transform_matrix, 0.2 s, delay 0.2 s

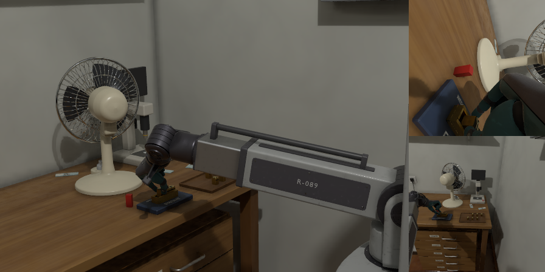R 698 77 52, 1 -55 -84, 100 0 1, 0, tips 15 35 121, 16 63 122, 7 34 79, -8 29 71, -17 31 63. Camera -311 1101 557, 62 -75 -24, -78 -63 -3
matrix: 0.010 1.000 0.010 0.698 0.835 -0.003 -0.550 0.077 -0.550 0.014 -0.835 0.052; gripper: 0.000; thumb: 0.015 0.035 0.121; index: 0.016 0.063 0.122; middle: 0.007 0.034 0.079; ring: -0.008 0.029 0.071; little: -0.017 0.031 0.063

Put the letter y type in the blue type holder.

matrix: 0.010 1.000 0.009 0.698 0.835 -0.003 -0.550 0.073 -0.550 0.014 -0.835 0.047; gripper: 0.001; thumb: 0.016 0.036 0.121; index: 0.015 0.060 0.122; middle: 0.007 0.034 0.078; ring: -0.008 0.029 0.070; little: -0.017 0.031 0.064
